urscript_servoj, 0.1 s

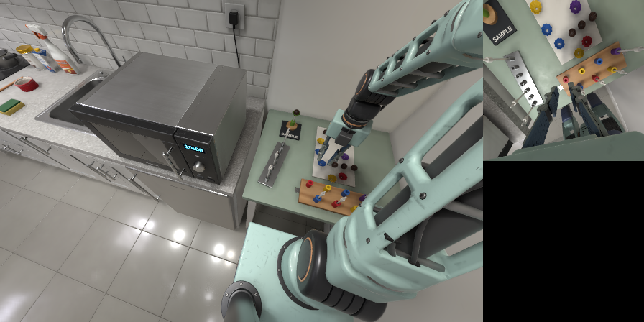R joints 3 12 -3 125 0 43 9, 399 -42 207, -1 -2 -100, -26 -97 2, 26. Torso joints 450. Camera -14 155 722, 51 15 -85, 29 -96 0
servoj([0.0499, 0.2118, -0.0538, 2.1803, -0.0086, 0.7540, 0.1651])
rq_move(208)
set_torso([0.450])

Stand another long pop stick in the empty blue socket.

servoj([-0.0403, 0.2229, -0.0126, 2.1718, -0.0071, 0.7503, 0.2946])
